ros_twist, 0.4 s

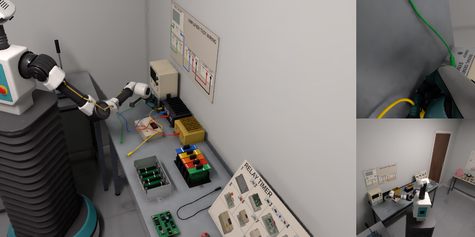R 495 -542 27, 17 -60 -78, 73 61 -31, 0, tips 18 37 105, 20 49 107, 6 44 69, -10 40 61, -21 40 55. Base. Camera -1124 -1164 1207, 78 23 -58, 31 -95 3

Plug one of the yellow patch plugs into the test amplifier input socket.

twist: {linear: {x: 0.012, y: -0.019, z: 0.002}, angular: {x: 0.00, y: 0.00, z: 0.00}}
gripper: {position: 0.000}
thumb: {thumb_x: -0.004, thumb_y: -0.017, thumb_z: 0.012}
index: {index_x: -0.004, index_y: 0.015, index_z: 0.012}
middle: {middle_x: -0.001, middle_y: 0.000, middle_z: -0.003}
ring: {ring_x: 0.000, ring_y: 0.004, ring_z: -0.003}
little: {little_x: -0.001, little_y: 0.001, little_z: -0.002}
cmd_vel: {linear: {x: 0.000, y: 0.001}, angular: {z: 0.000}}
